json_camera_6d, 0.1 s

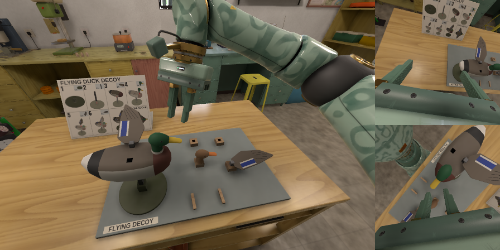R -23 -25 338, -19 90 39, -89 -32 33, 28. L -402 21 145, -2 15 99, 100 -8 3, 110. Base. Head -9 40. Camera 486, 0 -77 -64
{"right": {"position": [-0.023, -0.025, 0.338], "rotation": [-0.421, 0.285, -0.861, -0.888, -0.324, 0.327], "gripper": 0.028}, "left": {"position": [-0.402, 0.021, 0.145], "rotation": [-0.088, -0.985, 0.148, 0.996, -0.085, 0.028], "gripper": 0.110}, "base": [0.000, 0.000, 0.000], "head": [-0.157, 0.697]}

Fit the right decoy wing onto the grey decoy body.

{"right": {"position": [0.025, -0.015, 0.357], "rotation": [-0.587, 0.189, -0.787, -0.769, -0.434, 0.469], "gripper": 0.028}, "left": {"position": [-0.402, 0.021, 0.145], "rotation": [-0.088, -0.985, 0.149, 0.996, -0.084, 0.030], "gripper": 0.110}, "base": [0.000, 0.000, 0.000], "head": [-0.154, 0.698]}
